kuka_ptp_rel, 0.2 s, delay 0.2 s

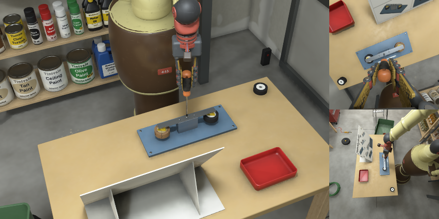R joints -1 -1 38 109 0 34 -165, 466 9 244, 1 0 -100, -24 -97 0, 30. Torso joints 384. Base. Camera 1492 -328 1166, -70 17 -70, 28 96 -4

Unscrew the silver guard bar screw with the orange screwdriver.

PTP_REL {A1 0.15, A2 -0.41, A3 -0.45, A4 0.08, A5 0.67, A6 0.88, A7 3.88}
GRIP(20.9)
